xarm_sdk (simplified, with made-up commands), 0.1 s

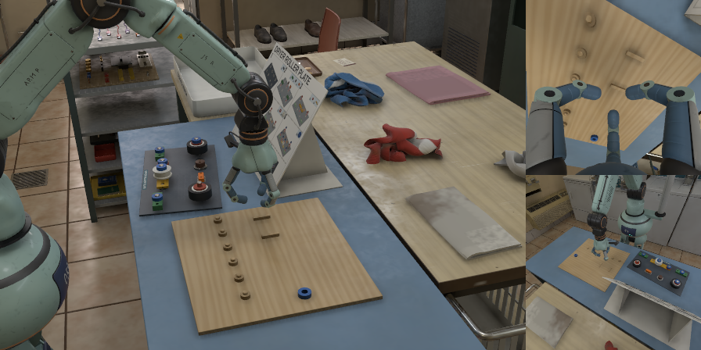R 530 17 953, 0 2 -100, 99 -11 0, 38, tips 0 -27 133, 24 13 132, -23 14 132. Base. Camera 260 -1212 1685, 20 86 -47, 97 -25 -4
arm.set_servo_cartesian([530.2, 17.0, 953.3, -179.7, -0.9, 83.6])
arm.set_gripper_position(230)
arm.move_thumb(0.0, -27.2, 132.5)
arm.move_index(23.7, 13.5, 132.2)
arm.move_middle(-23.5, 13.5, 132.2)
base.move(0.0, 0.0, 0.0)

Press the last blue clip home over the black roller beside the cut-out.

arm.set_servo_cartesian([537.5, -35.9, 953.3, -179.9, -0.4, 84.1])
arm.set_gripper_position(229)
arm.move_thumb(0.0, -27.1, 132.6)
arm.move_index(23.8, 13.5, 132.1)
arm.move_middle(-23.6, 13.5, 132.2)
base.move(-0.1, 0.0, 0.0)
